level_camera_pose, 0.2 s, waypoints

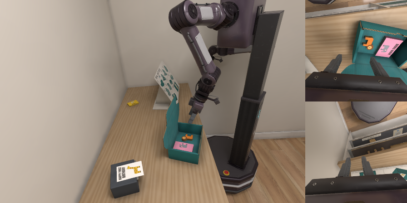R 391 532 1308, -25 97 7, -27 0 -96, 30. L 156 556 742, -37 93 3, -24 -6 -97, 77. Base. Camera 1494, -6 50 86, 99 11 0
R598633577475597507473500404030 L539639436463593503476494403077 B500500500

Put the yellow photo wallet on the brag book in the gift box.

L540639449454589497485490402110
